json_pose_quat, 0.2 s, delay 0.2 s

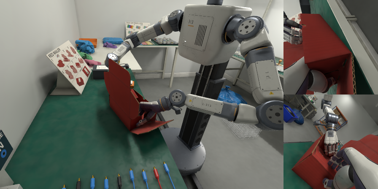R 498 -98 71, 19 45 -87, -17 89 42, 33, tips 15 23 125, 21 73 125, 4 70 125, -12 71 122, -28 73 109. L 514 114 24, 77 17 -62, -16 98 7, 0, tips 14 -41 123, 20 -53 125, 3 -51 125, -12 -50 121, -26 -50 108. Base. Camera 773 556 496, -45 -73 -52, -87 49 6
{"right": {"position": [0.498, -0.098, 0.071], "rotation": [0.113, -0.064, 0.965, 0.227], "gripper": 0.033, "thumb": [0.015, 0.023, 0.125], "index": [0.021, 0.073, 0.125], "middle": [0.004, 0.070, 0.125], "ring": [-0.012, 0.071, 0.122], "little": [-0.028, 0.073, 0.109]}, "left": {"position": [0.514, 0.114, 0.024], "rotation": [0.431, -0.059, 0.898, 0.067], "gripper": 0.000, "thumb": [0.014, -0.041, 0.123], "index": [0.020, -0.053, 0.125], "middle": [0.003, -0.051, 0.125], "ring": [-0.012, -0.050, 0.121], "little": [-0.026, -0.050, 0.108]}, "base": [0.000, 0.000, 0.000]}

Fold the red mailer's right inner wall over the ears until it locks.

{"right": {"position": [0.499, -0.094, 0.046], "rotation": [0.111, -0.045, 0.991, 0.067], "gripper": 0.032, "index": [0.022, 0.070, 0.126], "middle": [0.003, 0.070, 0.125]}, "left": {"position": [0.515, 0.117, 0.017], "rotation": [0.434, -0.060, 0.896, 0.070], "thumb": [0.019, -0.077, 0.102], "index": [0.019, -0.032, 0.114], "middle": [0.005, -0.038, 0.117], "ring": [-0.011, -0.045, 0.118]}}
